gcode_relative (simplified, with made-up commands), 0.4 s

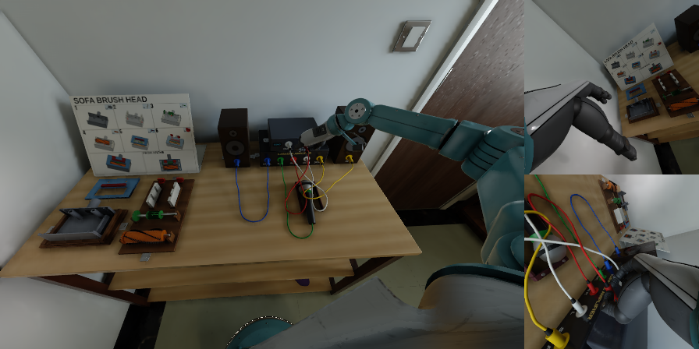R 571 -382 113, 41 -13 -90, 31 95 0, 2, tips 18 34 106, 19 57 108, 6 46 62. L 418 379 418, 0 0 -100, -100 0 0, 96, tips 15 12 123, 21 -106 124, 4 -106 125. Base. Head -23 47. Camera 162 -31 530, 63 -27 -73, -39 -92 0

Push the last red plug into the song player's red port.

T1 G91 G1 X6.3 Y-2.6 Z1.0 A0.0 B0.0 C0.0 S0.0
